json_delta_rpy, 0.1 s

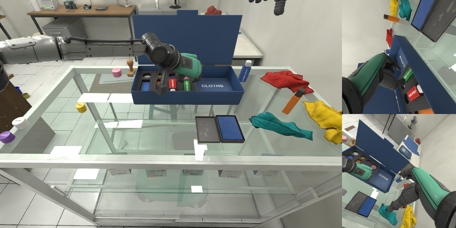R 488 -199 347, 0 0 -100, 100 0 0, 96, tips 15 -12 123, 21 106 124, 4 106 125, -13 107 122, -28 104 102. L 590 -65 87, 60 -2 -80, 2 100 -1, 16, tips 15 -25 125, 15 -68 125, 6 -44 72, -10 -40 64, -21 -39 58. Base. Head 0 44. Camera 94 0 414, 70 0 -71, 0 -100 0

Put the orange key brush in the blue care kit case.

{"left": {"grip": 0.18, "little": {"little_x": 0.2, "little_y": 0.3, "little_z": 0.9}}}
